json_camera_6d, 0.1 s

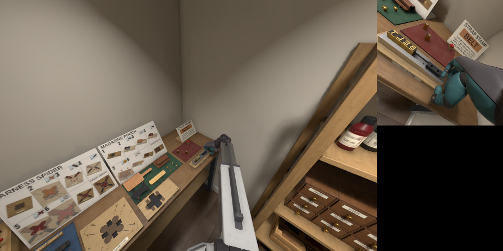R 169 234 1076, 0 83 56, -75 -38 55, 10, tips 17 27 104, 18 68 105, 6 35 86, -9 31 78, -18 31 69. Base. Camera 1629, 0 -83 -56
{"arm": {"position": [0.169, 0.234, 1.076], "rotation": [-0.665, 0.419, -0.618, -0.747, -0.377, 0.548], "gripper": 0.010, "thumb": [0.017, 0.027, 0.104], "index": [0.018, 0.068, 0.105], "middle": [0.006, 0.035, 0.086], "ring": [-0.009, 0.031, 0.078], "little": [-0.018, 0.031, 0.069]}, "base": [0.000, 0.000, 0.000]}

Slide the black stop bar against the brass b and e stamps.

{"arm": {"position": [0.150, 0.246, 1.059], "rotation": [-0.665, 0.419, -0.618, -0.747, -0.375, 0.550], "gripper": 0.010, "thumb": [0.017, 0.027, 0.104], "index": [0.017, 0.068, 0.105], "middle": [0.006, 0.035, 0.086], "ring": [-0.009, 0.031, 0.078], "little": [-0.018, 0.032, 0.071]}, "base": [0.000, 0.000, 0.000]}
